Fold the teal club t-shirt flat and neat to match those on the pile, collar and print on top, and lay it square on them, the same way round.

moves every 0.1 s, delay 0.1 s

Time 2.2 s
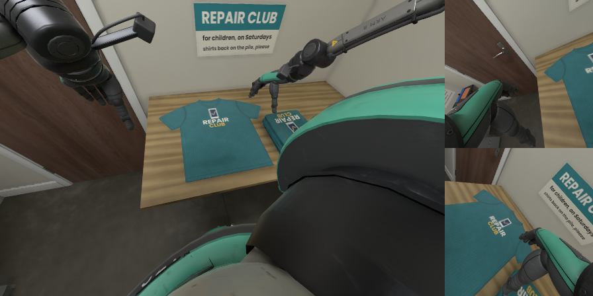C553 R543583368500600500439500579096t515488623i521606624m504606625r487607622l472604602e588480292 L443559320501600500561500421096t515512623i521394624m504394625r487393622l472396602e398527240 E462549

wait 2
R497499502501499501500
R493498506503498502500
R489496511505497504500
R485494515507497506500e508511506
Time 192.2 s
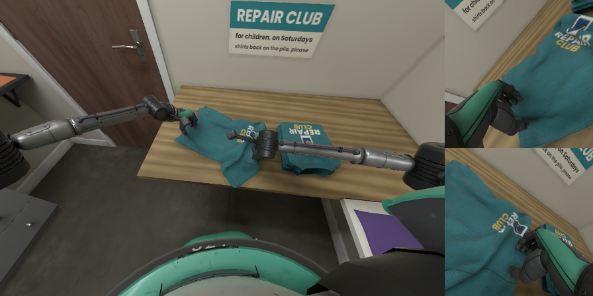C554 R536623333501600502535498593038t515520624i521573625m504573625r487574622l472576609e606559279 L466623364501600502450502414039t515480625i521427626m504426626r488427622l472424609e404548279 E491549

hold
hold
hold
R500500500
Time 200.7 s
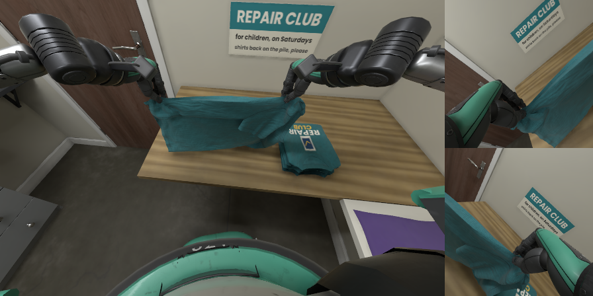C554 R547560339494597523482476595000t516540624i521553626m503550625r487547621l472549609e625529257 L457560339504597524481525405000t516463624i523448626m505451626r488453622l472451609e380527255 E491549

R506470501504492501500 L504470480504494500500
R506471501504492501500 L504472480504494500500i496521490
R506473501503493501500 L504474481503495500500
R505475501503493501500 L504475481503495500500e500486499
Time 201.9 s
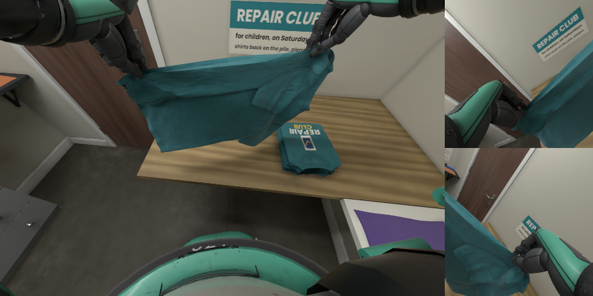C554 R551532340484593533458463583000t516540624i521553626m503550625r487547621l472549609e627525248 L462532319499593537501537407000t516462624i522448626m503452625r488453622l472451609e381515254 E491549

hold
L499500500
hold
hold
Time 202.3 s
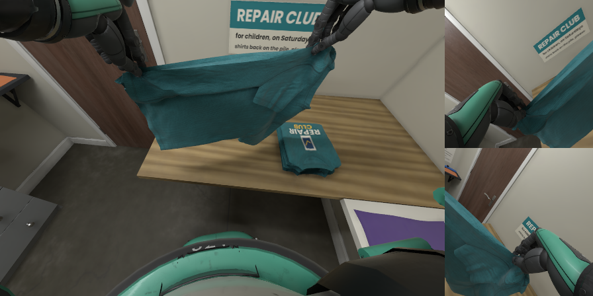C554 R552531340483593533457463583000t516540624i521553626m503550625r487547621l472549609e627524248 L462531319499593538501538407000t516462624i522448626m503452625r488453622l472451609e382515254 E491549

hold
hold
hold
hold
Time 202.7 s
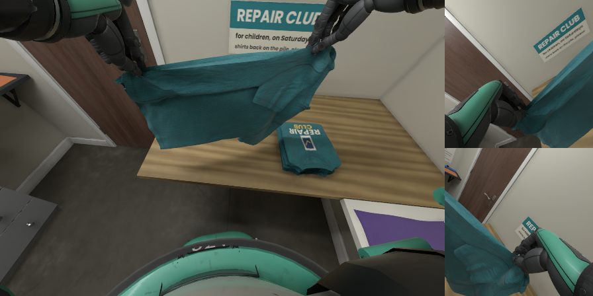C554 R552531340483593533457463583000t516540624i521553626m503550625r487547621l472549609e627525248 L462531319499593538501538407000t516462624i522448626m503452625r488453622l472451609e381515254 E491549

hold
hold
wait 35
B497500500
B485500500
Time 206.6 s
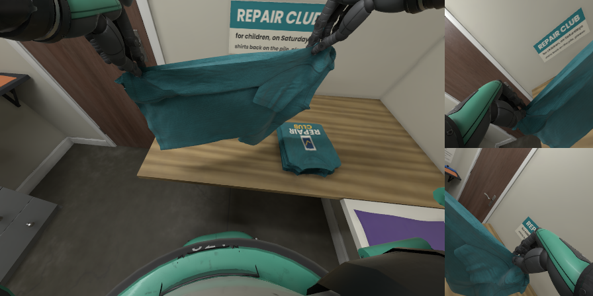C554 R552531340483593533457463583000t516540624i521553626m503550625r487547621l472549609e627525248 L462531319499593538501538407000t516462624i522448626m503452625r488453622l472451609e382515254 E491549

B468500500
B453500500
B448500499
R502497492 B452500499
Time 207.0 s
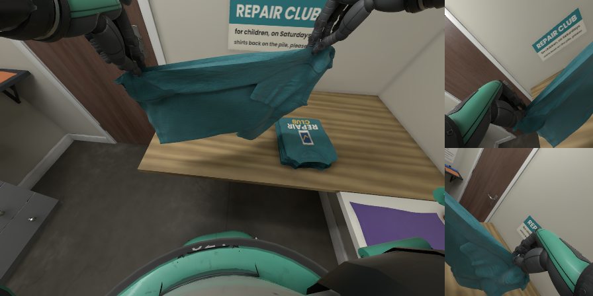C554 R552531340483593532457464583000t516540624i521553626m503550625r487547621l472549609e627524246 L462532319499593537502537407000t516462624i522448626m503452625r488453622l472451609e382515252 E491549

B466500499
B484500500
hold
hold
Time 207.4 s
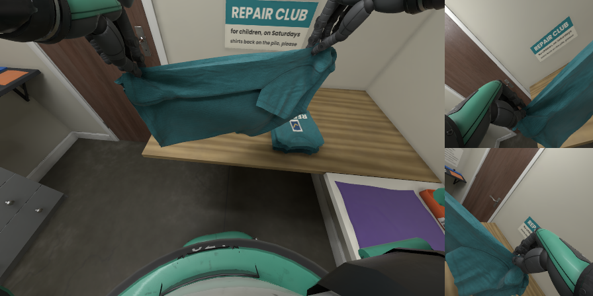C553 R551530340483593534457462582000t516540624i521553626m503550625r487547621l472549609e626525251 L462530319499592539501539408000t516462624i522448626m503452625r488453622l472451609e381515257 E491549

hold
hold
hold
hold
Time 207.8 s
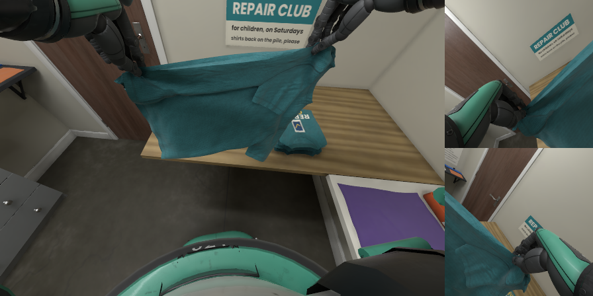C554 R552531340483593533457463583000t516540624i521553626m503550625r487547621l472549609e627524248 L462531319499593537501537407000t516462624i522448626m503452625r488453622l472451609e382515254 E491549

hold
hold
hold
hold
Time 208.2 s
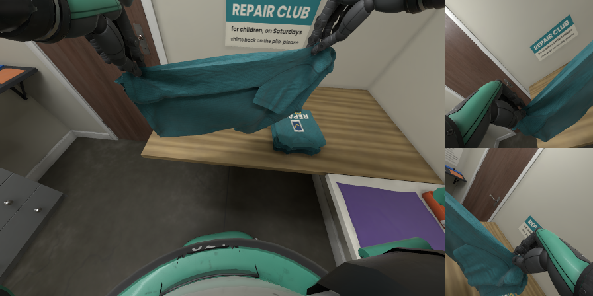C554 R552531340483593533457463583000t516540624i521553626m503550625r487547621l472549609e627524248 L462531319499593538501538407000t516462624i522448626m503452625r488453622l472451609e382515254 E491549

R500499498500500500500 L500499498
hold
R499503501500501500500 L500503502
R498510504499503500500 L500509505499499500500
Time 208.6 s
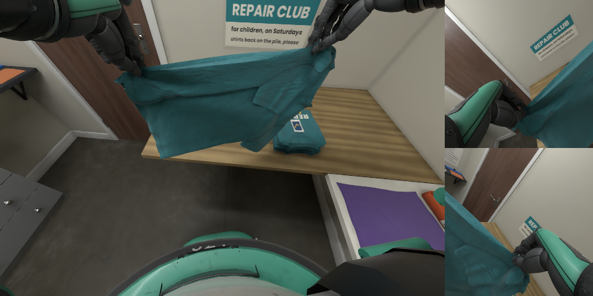C554 R551530340483593533457463582000t516540624i521553626m503550625r487547621l472549609e627525248 L462531319499593538501538407000t516462624i522448626m503452625r488453622l472451609e381515255 E491549

R497515506498504499500 L500514508498498499500
R496518507498505499500 L500517509497497499500
R495520508498505499500 L499518511497498499500
R495521510498504499500 L498519513497498500500
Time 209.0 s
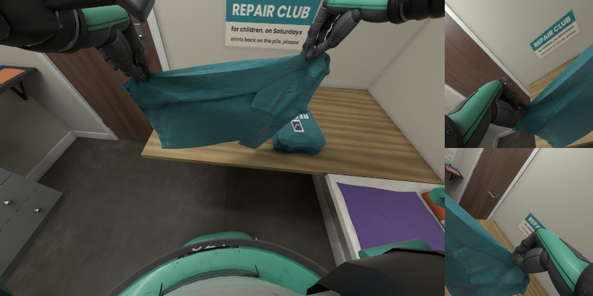C554 R550535342485593532461465585000t516540624i521553626m503550625r487547621l472549609e626525251 L462536321499593536504536407000t515462624i522448626m503452625r488453622l472451609e382516256 E491549

R495521514498503499500 L497520516498497500500
R495522518498503499500 L497522518498497500500
R495522521498503499500 L495522522498497500500
R494523524497503499500 L494523524498497500500
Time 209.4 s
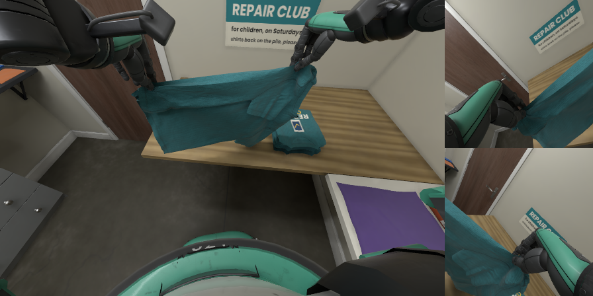C554 R548544347488595530465468588000t516540624i521553626m503550625r487547621l472549609e625528257 L461544327498595532508532406000t515462624i522448626m503452625r488453622l472451609e383520259 E491549

R494523526497503499500 L493522526498497499500e503506506
R493524528498504499500 L493524527497497499500
R493524529498504499500 L492523529497497500500
R493525530498504499500 L493525529498497500500
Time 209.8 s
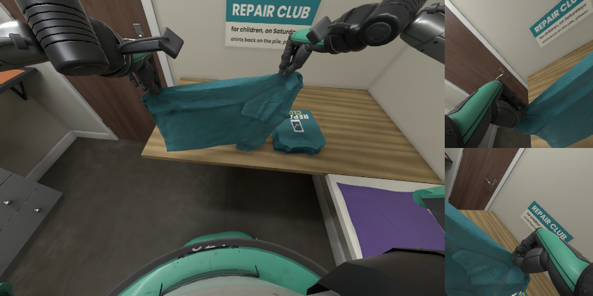C554 R546554357490596527468472590000t516540624i521553626m503550625r487547621l472549609e621534267 L459553337497596528512529405000t515462624i522448626m503452625r488453622l472451609e385523262 E491549

R493525530498503499500 L493525529498497499500
R493525529498503499500 L493526528498497499500
R494525527498502499500 L493525528498497500500
R494525526498502499500 L493525527498498500500e509507511
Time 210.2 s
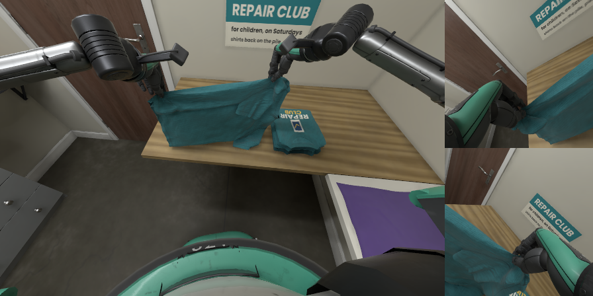C554 R543564369493597523472475593000t516540624i521553626m503550625r487547621l472549609e614541277 L456564348496597525516525404000t515462624i522448626m503452625r488453622l472451609e388527266 E491549

R494525526499502499500e484509517 L493525526498498499500e509506510
R494524526499502500500 L493524526498498499500
R494522524499502500500 L494522525
R495522522498502499500 L494522523499498500500
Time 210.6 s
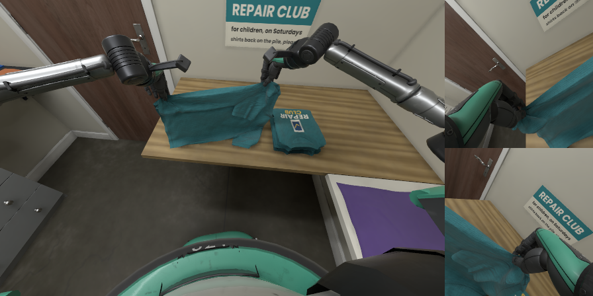C554 R541574379494598521474478594000t516540624i521553626m503550625r487547621l472549609e608545284 L454574359496598521519521404000t515462624i522448626m503452625r488453622l472451609e392530271 E491549

R495520521 L495520521499498499500
R496518520499502500500 L495518520499498499500
R496516518499502500500 L495516518499499500500
R496514516 L496514516499499500500
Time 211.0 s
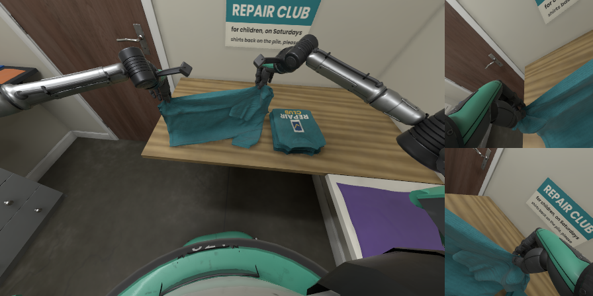C554 R539583388495598518476481595000t516540624i521553626m503550625r487547621l472549609e601549290 L452583368496598519521519404000t515462624i522448626m503452625r488453622l472451609e396534275 E491549

R497512514499501499500 L496512514
R498511512 L497510512499499500500
R498507508 L498507508
R499504503
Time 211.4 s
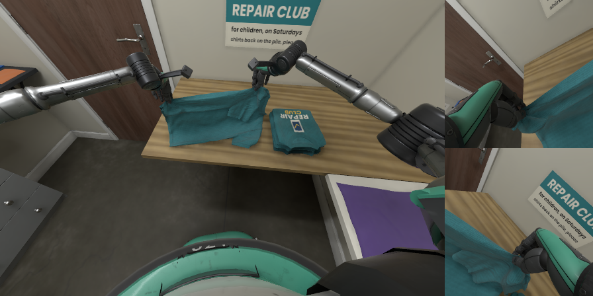C554 R538589394496599517477483596000t516540624i521553626m503550625r487547621l472549609e595551294 L450588373496598517522518404000t515462624i522448626m503452625r488453622l472451609e399536277 E491549

L500500500
hold
hold
L499500500
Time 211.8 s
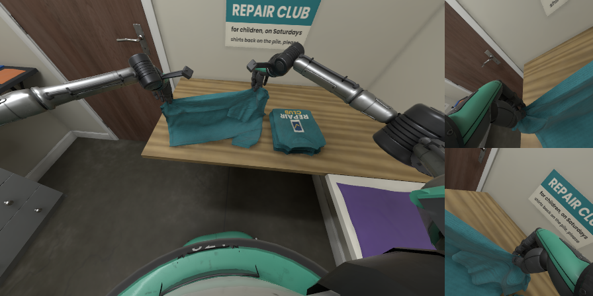C554 R537590395496598517477483596000t516540624i521553626m503550625r487547621l472549609e594551294 L450589374496599517522517404000t515462624i522448626m503452625r488453622l472451609e400537278 E491549

hold
hold
L499499500
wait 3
L500500500
hold
R500499499 L500500499
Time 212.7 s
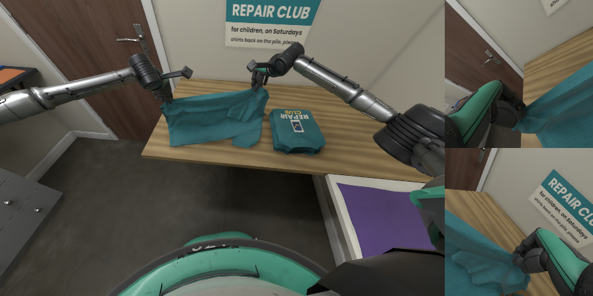C554 R537590395496598517477483596000t516540624i521553626m503550625r487547621l472549609e594551294 L450590375496598517522517404000t515462624i522448626m503452625r488453622l472451609e400537278 E491549

R501499497 L500499497 B502500500
R501499495 L500499495e497496498 B504500500
R501500494 L501500493 B507500500
R500500493 L501501492 B508500500
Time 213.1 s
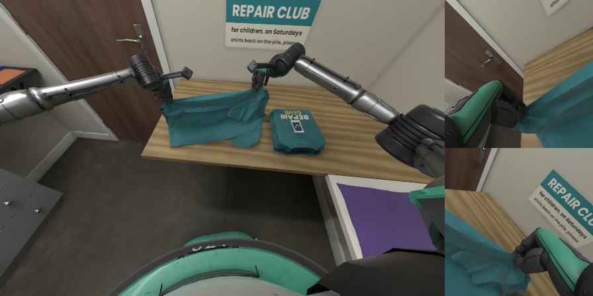C554 R538589394496598517478483596000t516540624i521553626m503550625r487547621l472549609e595551294 L450589374496598517522518404000t515462624i522448626m503452625r488453622l472451609e399537278 E491549

R501500491 L501500490 B510499500
R502500488 L501500488 B512499500
R503500486 L502499486 B514499500
R503500485 L503500485 B515500500
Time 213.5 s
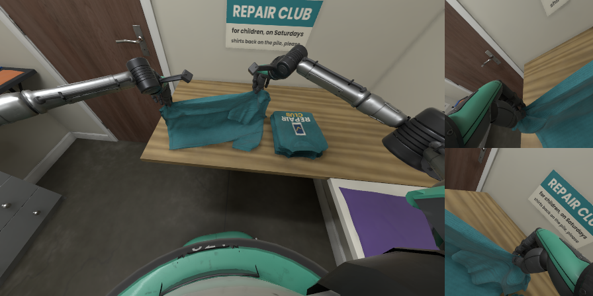C554 R538589389496598517477482596000t516540624i521553626m503550625r487547621l472549609e598551291 L450590369496598517522518404000t515462624i522448626m503452625r488453622l472451609e397536275 E491549

R502500485 L502500485 B516500500
R502500483 L501500484 B516500500
R502500483 L501500483 B517499500
R503499482 L502500482 B517499500
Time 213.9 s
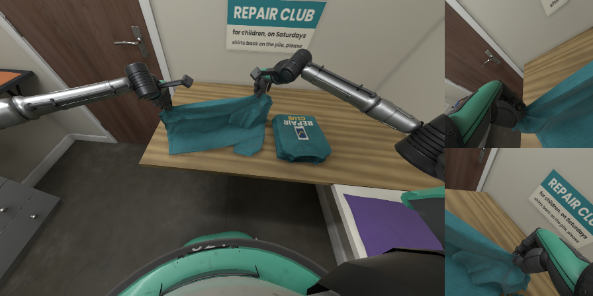C554 R539590383496598517477483596000t516540624i521553626m503550625r487547621l472549609e602551287 L451590363496598517522518404000t515462624i522448626m503452625r488453622l472451609e395537273 E491549

R503499482e511494492 L503499482 B518499500
R503500483 L502500483e494498494 B517500500
R502499484 L502500483e494497494 B517500500
R501500484 L501499484e494497494 B516500500
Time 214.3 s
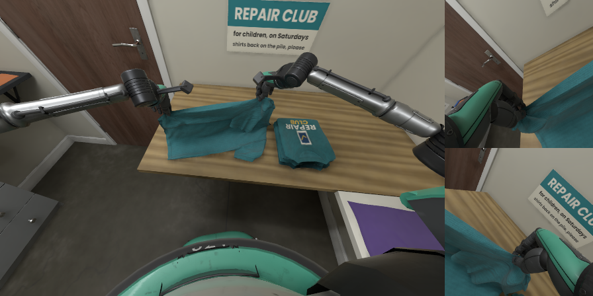C554 R540589376496598517478482596000t516540624i521553626m503550625r487547621l472549609e607549283 L452590356496598517522518404000t515462624i522448626m503452625r488453622l472451609e392537270 E491549

R501500484 L501500484e494498494 B516499500
R502500486 L502500486 B514499500
R503499488 L502499487 B513500500
R503500489 L502500489 B511500500
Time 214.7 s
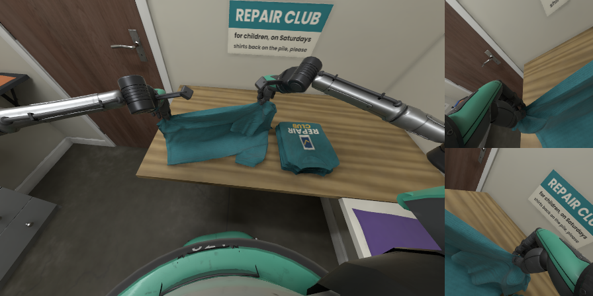C554 R540589370496598517477482596000t516540624i521553626m503550625r487547621l472549609e610548280 L453589350496598517522518404000t515462624i522448626m503452625r488453622l472451609e390536268 E491549

R501499489 L501499490 B509500500
R500499492 L500500492 B507499500
R501499494 L501499494 B505500500
B504500500
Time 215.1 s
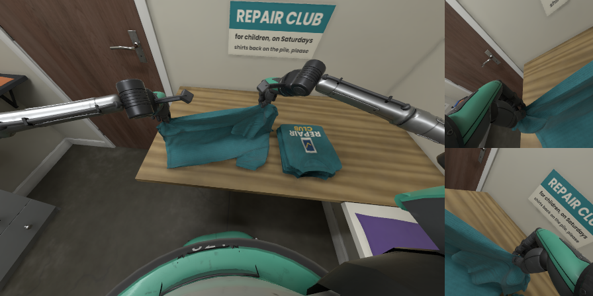C554 R541589367496598517477483596000t516540624i521553626m503550625r487547621l472549609e612547278 L453589347496598517522517404000t515462624i522448626m503452625r488453622l472451609e389536267 E491549

hold
L499500499
hold
R501499499
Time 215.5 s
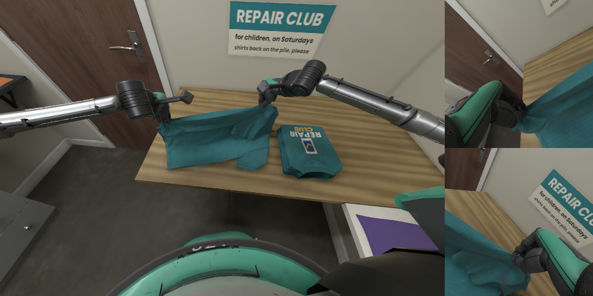C554 R541589366496599517477483596000t516540624i521553626m503550625r487547621l472549609e613547278 L453589346496598517522517404000t515462624i522448626m503452625r488453622l472451609e388536267 E491549

hold
hold
R500500500
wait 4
R499504504 L499504504
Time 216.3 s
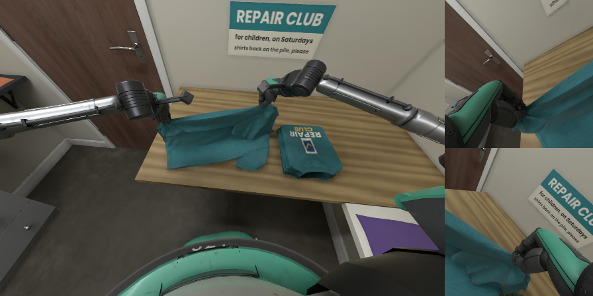C554 R541589366496598517477483596000t516540624i521553626m503550625r487547621l472549609e613547278 L453589346496598517522517404000t515462624i522448626m503452625r488453622l472451609e388536267 E491549

R498509509 L498509508
R496514513499500500500 L497514513499500500500
R496517516 L496516516
R495519518499500500500 L496519518499500499500
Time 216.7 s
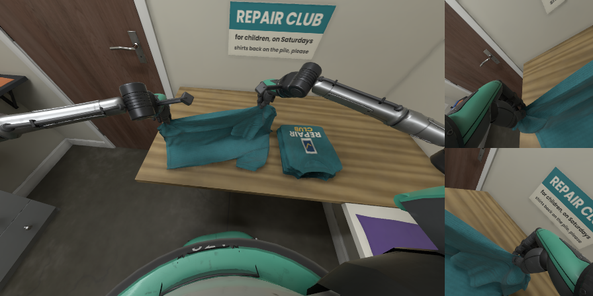C554 R540592369496599516478483596000t516540624i521553626m503550625r487547621l472549609e611549280 L453593349496599516522517404000t515462624i522448626m503452625r488453622l472451609e389537268 E491549

R495521520 L495521520499500499500
R494523523499500499500 L494523522499500500500
R493525524499500499500 L494524524499500500500
R493526526 L494526525499500500500e513507511
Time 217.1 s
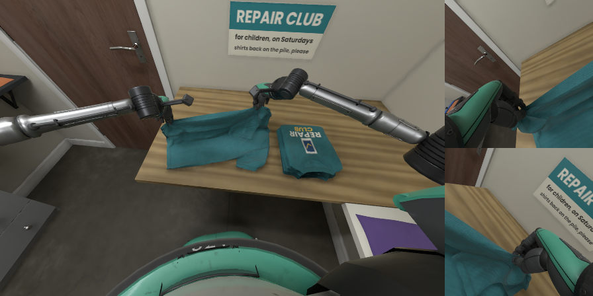C554 R538601377496599515477485596000t516540624i521553626m503550625r487547621l472549609e604553285 L451601357497599515522515404000t515462624i522448626m503452625r488453622l472451609e393541271 E491549

R493525526499500500500 L493525527499500499500
R494525526498500499500 L493525526498500499500
R494524526497500499500 L493524526498500499500
R494523525 L494523525498500500500
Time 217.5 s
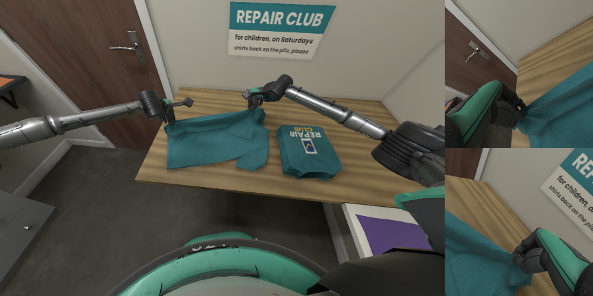C554 R535612387497599512477488597000t516540624i521553626m503550625r487547621l472549609e595558291 L449611367497599512522512403000t515462624i522448626m503452625r488453622l472451609e398544275 E491549

R495521523498501500500 L494521524498500500500
R495518521498501499500 L495518521498500499500
R496515519 L495516519498500499500
R496513516499500499500 L496513516
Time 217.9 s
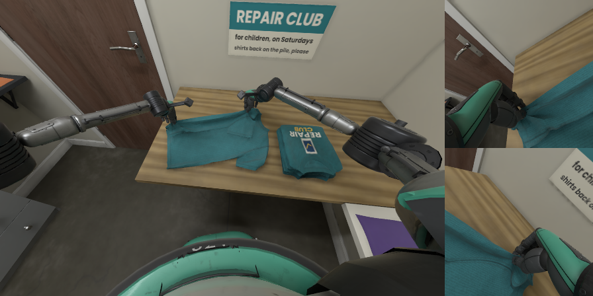C554 R533620396498600508477492597000t516540624i521553626m503550625r487547621l472549609e583560297 L446620376498600508522508403000t515462624i522448626m503452625r488453622l472451609e406548280 E491549

R497511512 L497510513
R498505507 L498506507500500500500
hold
L500499500
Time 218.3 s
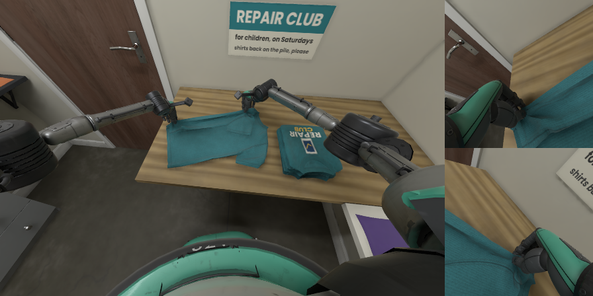C554 R532625401499600507477493597000t516540624i521553626m503550625r487547621l472549609e574561300 L445625381498600507522507403000t515462624i522448626m503452625r488453622l472451609e411551282 E491549

hold
hold
hold
hold
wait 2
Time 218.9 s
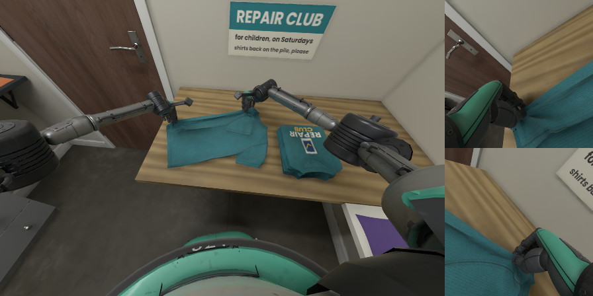C554 R532625401499600507477493597000t516540624i521553626m503550625r487547621l472549609e574561300 L445625381498600507522507403000t515462624i522448626m503452625r488453622l472451609e412551282 E491549

hold
R500499500i498480491
Rt502522490i499486494m501497497r500505501l499504501 L500499500t502478491i498514494m501502498r499495500l499495501
R500498501t500501497i500505500m500510500r500511501l498514501 L500498500t501497497i499496499m501490500r499487501l498487501
R500498500t498483500i499516499m500519500r499522502l499521501 Lt500514500i500482500m501480501r499478500l500476501
R500497500t498478501i499519499m500516500r500521500l501521499 L500498500t499519500i499481500m501476501r500479500l501481500
Rt499480501i499516499m501513500 L500498500t499519501i499485499m501484500r501486499l501490499
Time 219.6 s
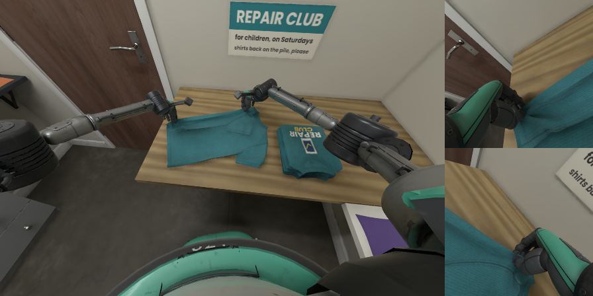C554 R532624402499600507477493597006t516538623i522559626m504560625r487559623l471562610e574560300 L445624381498600507522507403006t516463623i522443626m503442625r487440622l470438611e411550282 E491549

R500498500t500491500i500507499m500507500r501507499l501507499 Lt500508500i499492499l501494499
R500498500t500498500i500502500 L500498499l501496499
L500498499
R500498500 L500498500
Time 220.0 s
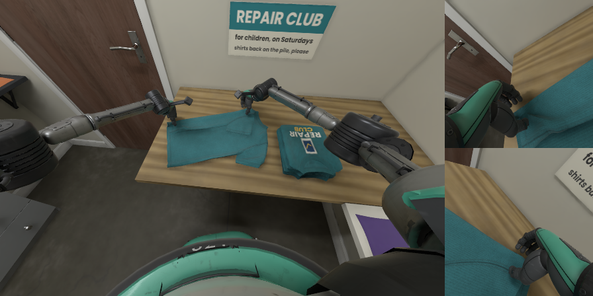C554 R532624402499600507477493597039t515519624i521573625m504573625r488574622l472576609e575560300 L445624381498600507522507403039t515480624i521427625m504426625r488427622l472425610e411550282 E491549

R500498499 L500498500
L501498500
R500498500 L500498500e500496502
R500497500 L500497500
